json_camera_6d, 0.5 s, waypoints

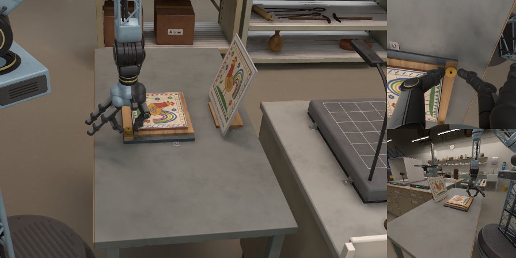R -220 -9 1626, -8 81 58, -96 10 -27, 28, tips 0 -27 176, 30 126 156, 0 24 178, -30 126 156. Base. Camera 1013, 7 -81 -58
{"arm": {"position": [-0.220, -0.009, 1.626], "rotation": [0.273, 0.577, -0.770, -0.959, 0.098, -0.267], "gripper": 0.028, "thumb": [0.000, -0.027, 0.176], "index": [0.030, 0.126, 0.156], "middle": [0.000, 0.024, 0.178], "ring": [-0.030, 0.126, 0.156]}, "base": [0.000, 0.000, 0.000]}

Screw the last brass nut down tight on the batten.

{"arm": {"position": [-0.220, -0.009, 1.625], "rotation": [0.272, 0.577, -0.770, -0.959, 0.098, -0.266], "gripper": 0.009, "thumb": [0.000, -0.018, 0.173], "index": [0.030, 0.126, 0.156], "middle": [0.000, 0.019, 0.177], "ring": [-0.030, 0.125, 0.156]}, "base": [0.000, 0.000, -0.001]}
